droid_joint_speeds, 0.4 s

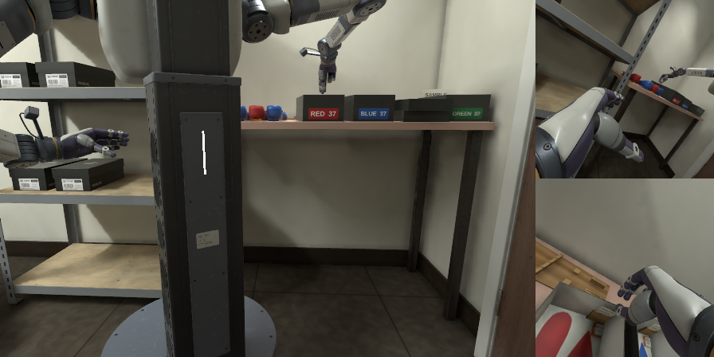R joints 51 114 -67 95 71 -29 42, 400 -738 953, 22 -16 -96, 76 -59 27, 13, tips 16 31 124, 23 58 125, 6 59 124, -10 40 65, -21 40 59. L joints -37 37 -4 115 131 -57 -46, 237 123 764, -30 -93 -23, -87 36 -34, 96, tips 15 12 123, 21 -106 124, 4 -106 125, -13 -107 122, -28 -104 102. Torso joints 602. Base. Camera -727 171 854, 85 -47 -21, -49 -87 0

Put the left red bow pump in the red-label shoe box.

[0.00, 0.04, 0.03, 0.22, 0.60, 0.16, -0.75, 0.87, -0.003, -0.008, 0.004, 0.001, 0.009, 0.001, 0.000, 0.007, 0.003, 0.000, 0.000, 0.002, 0.001, -0.001, 0.003, 0.00, 0.00, 0.00, 0.00, 0.00, 0.00, 0.00, 0.00, 0.000, 0.000, 0.000, 0.000, 0.000, 0.000, 0.000, 0.000, 0.000, 0.000, 0.000, 0.000, 0.000, 0.000, 0.000, 0.000, 0.000, 0.000, 0.000]
